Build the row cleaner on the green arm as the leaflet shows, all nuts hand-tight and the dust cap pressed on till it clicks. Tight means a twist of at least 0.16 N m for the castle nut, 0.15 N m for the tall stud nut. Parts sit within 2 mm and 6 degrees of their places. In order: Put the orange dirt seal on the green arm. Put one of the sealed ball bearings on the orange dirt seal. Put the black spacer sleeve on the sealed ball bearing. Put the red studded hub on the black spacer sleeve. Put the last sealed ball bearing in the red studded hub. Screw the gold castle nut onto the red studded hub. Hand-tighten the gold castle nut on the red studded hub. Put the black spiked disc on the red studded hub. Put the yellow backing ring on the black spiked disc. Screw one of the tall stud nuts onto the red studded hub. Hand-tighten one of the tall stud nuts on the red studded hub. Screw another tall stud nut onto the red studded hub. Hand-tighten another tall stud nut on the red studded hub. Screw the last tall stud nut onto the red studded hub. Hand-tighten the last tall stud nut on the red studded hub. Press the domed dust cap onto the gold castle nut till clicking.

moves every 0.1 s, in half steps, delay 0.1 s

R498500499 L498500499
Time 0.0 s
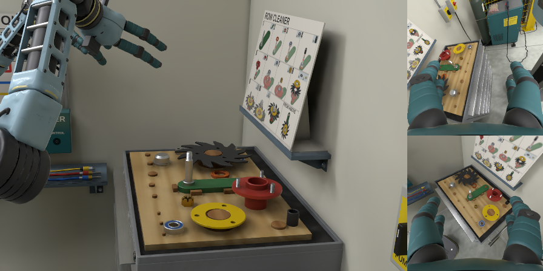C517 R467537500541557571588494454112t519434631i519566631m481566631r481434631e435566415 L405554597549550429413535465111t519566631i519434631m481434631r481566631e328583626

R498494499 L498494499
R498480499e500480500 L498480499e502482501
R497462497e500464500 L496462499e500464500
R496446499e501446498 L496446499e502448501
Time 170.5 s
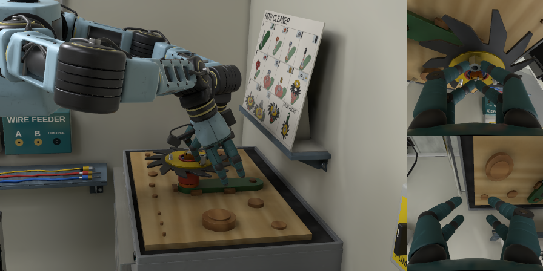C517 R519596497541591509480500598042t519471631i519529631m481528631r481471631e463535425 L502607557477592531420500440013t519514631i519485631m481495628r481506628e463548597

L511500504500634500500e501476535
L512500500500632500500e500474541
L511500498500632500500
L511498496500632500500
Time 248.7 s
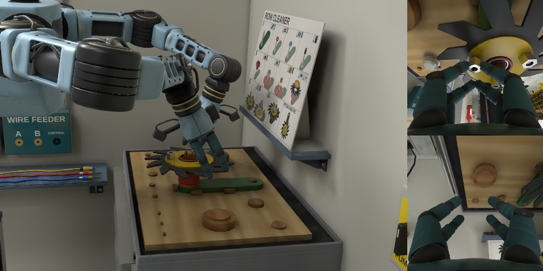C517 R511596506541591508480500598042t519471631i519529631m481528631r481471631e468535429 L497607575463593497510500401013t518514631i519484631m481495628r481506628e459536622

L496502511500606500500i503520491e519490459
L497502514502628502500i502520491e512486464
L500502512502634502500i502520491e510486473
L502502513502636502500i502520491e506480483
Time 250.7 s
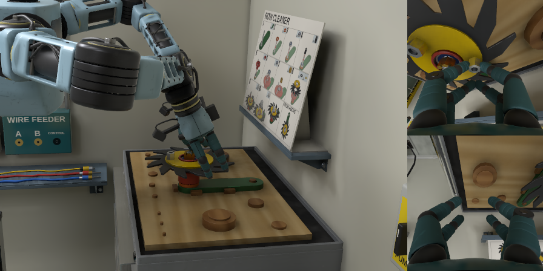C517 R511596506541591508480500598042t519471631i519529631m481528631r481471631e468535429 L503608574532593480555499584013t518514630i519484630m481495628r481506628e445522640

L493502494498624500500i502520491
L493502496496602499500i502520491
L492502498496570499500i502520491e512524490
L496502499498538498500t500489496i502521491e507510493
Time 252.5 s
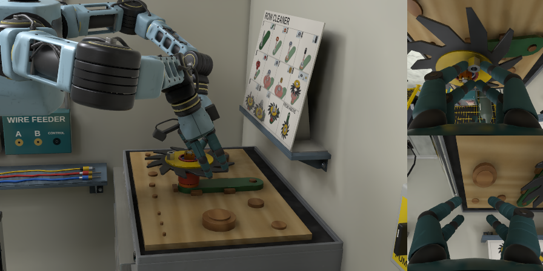C517 R511596506541591508480500598042t519471631i519529631m481528631r481471631e468535429 L501608572504592462600499508018t518516631i519481631m481493629r481508629e446529641

Li500499500m500494501r500505501
Lt500501500i500502500m500493502r500506502
L498500502500482500500t500501500i500502500m500492502r500507502
L504500503500440500500
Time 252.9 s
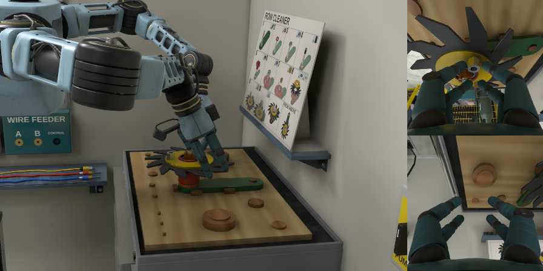C517 R511596506541591508480500598042t519471631i519529631m481528631r481471631e468535429 L501608572504592462600499507023t518518631i519479631m481487629r481513629e446529641

L507500504500398500500m500496501r500504501e494462501
L507498504498374500500e500450492
L505496505498366500500e511450478
L505496507498364500500
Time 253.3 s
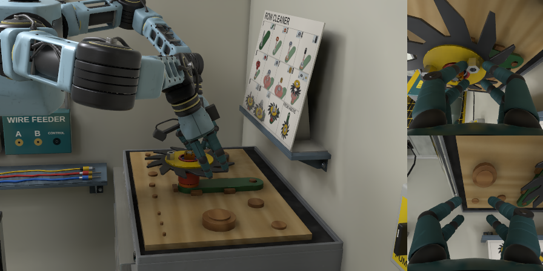C517 R511596506541591508480500598042t519471631i519529631m481528631r481471631e468535429 L503608573521593469584499555023t518519631i519480631m481482631r481519631e445524642

L504498509498362500500
L502498511498362498500
L500496512498362498500e542504445
L496496511500362498500
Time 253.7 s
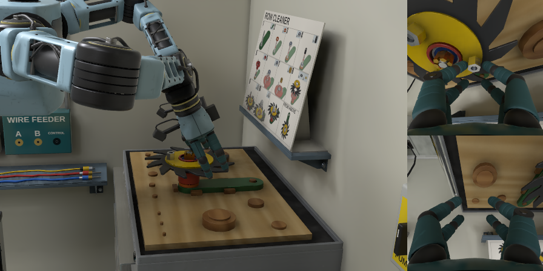C517 R511596506541591508480500598042t519471631i519529631m481528631r481471631e468535429 L504608575537593494516500599022t518519631i519480631m481481631r481519631e449520636

L494496511500362498500
L490498510500364498500e539520439
L486500509500364498500e534522442
L484500509500364500500m500499500e530524445
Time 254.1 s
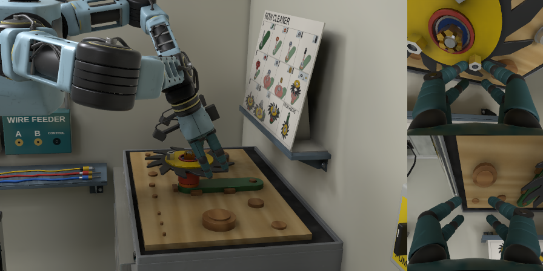C517 R511596506541591508480500598042t519471631i519529631m481528631r481471631e468535429 L504607578530592524437500578022t518519631i519481631m481481631r481519631e456522626

L484500507500364500500e524528452
L483500503498364500500e518530463
L484500501500364498500e515530468
L484500497500364498500e508528479
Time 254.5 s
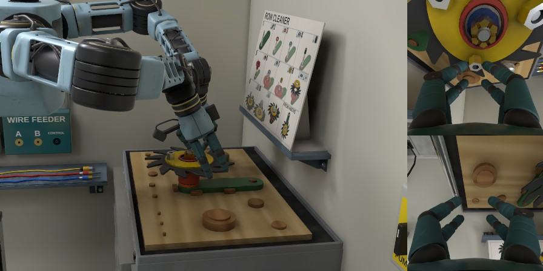C517 R511596506541591508480500598042t519471631i519529631m481528631r481471631e468535429 L501607579502592538400500505022t518519631i519481631m481480631r481519631e460527617

L485500495500364500500e507530487
L487498493498366500500e499528504
L487500493498366500500e495520515
L489500492500366498500
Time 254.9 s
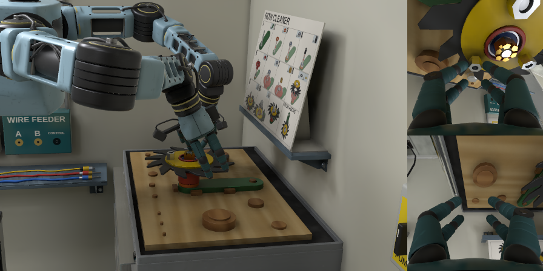C517 R511596506541591508480500598042t519471631i519529631m481528631r481471631e468535429 L498607578473592527430500429022t518519631i519481631m481480631r481519631e462532615

L494498491500364498500
L496498489500364500500
L498500489498372500500e477506552
L500500492498394500500
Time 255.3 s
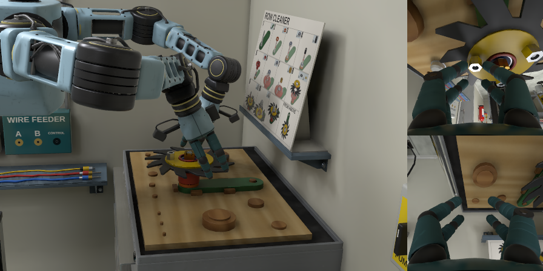C517 R511596506541591508480500598042t519471631i519529631m481528631r481471631e468535429 L497607575463593498506501400022t518519631i519481631m481480631r481519631e459534622

L499498494498424500500t500495500i500505500m500505500r500495500
L498498498498458500500
Lt500495500i500505500m500505500r500495500
L498500500500496500500t500500499i500505500m500505500r500495500
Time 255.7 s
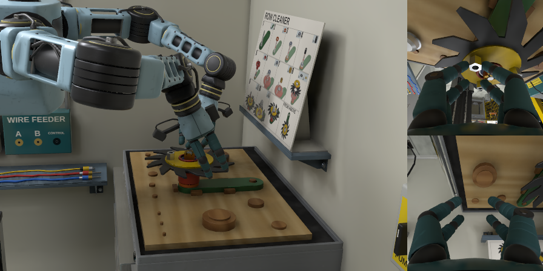C517 R511596506541591508480500598042t519471631i519529631m481528631r481471631e468535429 L497607573469593479555500416017t518517631i519483631m481483631r481516631e455534629

Li500501500m500505500r500496500
Lt500494498i500508497m500506498r500494498
Lt500489496i500515493m500512494r500488494
Lt500485495i500521490m500516491r500483491
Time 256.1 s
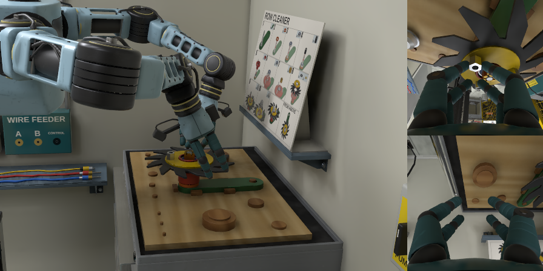C517 R511596506541591508480500598042t519471631i519529631m481528631r481471631e468535429 L497607573469593479557500418016t518517631i519484632m481488631r481511631e455534629

L497498504500516500500m500513493r500487493
L494498507500556500500
L494498511500596500500
L495500513502620500500e528498440
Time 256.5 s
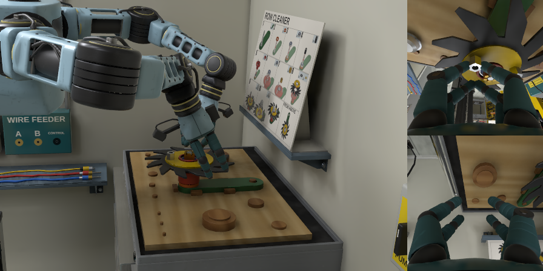C517 R511596506541591508480500598042t519471631i519529631m481528631r481471631e468535429 L497607574467593482547500411013t518515631i519485631m481494628r481505628e456535628

L497498514502626500500e526490442
L499498514502628500500e520490451
L501498515500628500500e516488460
L503498513500628500500e510484473
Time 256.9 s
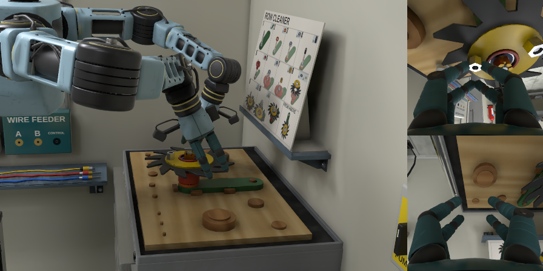C517 R511596506541591508480500598042t519471631i519529631m481528631r481471631e468535429 L497607576464593510474500404013t518515631i519485631m481494628r481505628e460534618

L506498511500626500500e506478483
L508498510502626500500
L509498508502626500500
L509498506500626500500
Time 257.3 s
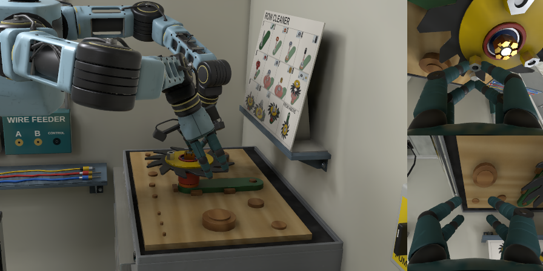C517 R511596506541591508480500598042t519471631i519529631m481528631r481471631e468535429 L499608579481592533413500450013t519515631i519485631m481494628r481505628e461530615

L510498502500626500500e489474524
L510498500500628500500e486472530
L511498498500628500500e480472539
L509498496500626500500e477478544
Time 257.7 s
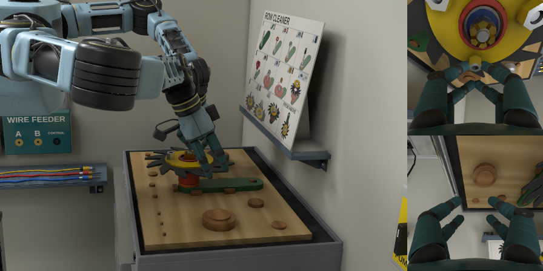C517 R511596506541591508480500598042t519471631i519529631m481528631r481471631e468535429 L501608579507592538401501517013t519515631i519485631m481494628r481505628e460526619

L507498493502626500500e471480551
L506498493502626500500e466484554
L504498491500626500500e462484557
L500498490500626502500
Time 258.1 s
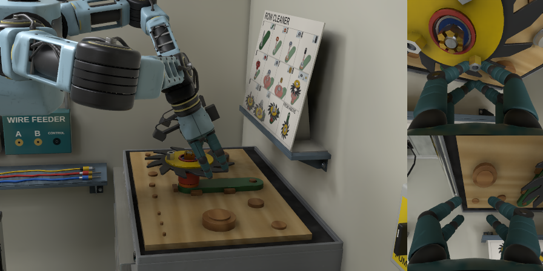C517 R511596506541591508480500598042t519471631i519529631m481528631r481471631e468535429 L504608577534592520450500587013t519515631i519485631m481494628r481505628e455522628

L498498489500628502500
L496498489500628500500
L494498491500626500500
L491498492500626500500
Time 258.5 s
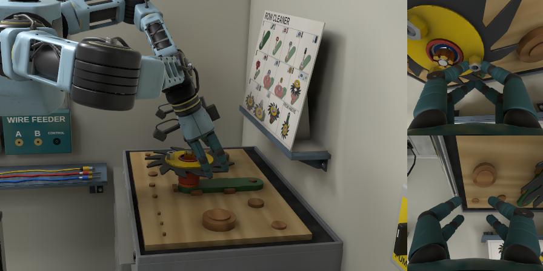C517 R511596506541591508480500598042t519471631i519529631m481528631r481471631e468535429 L504608574537593490527499596013t519514631i519485631m481494628r481505628e448521637

L489498492500626500500
L487498493500626500500e498536510
L486498497498628502500e506542501
L486498499498628502500e517546489
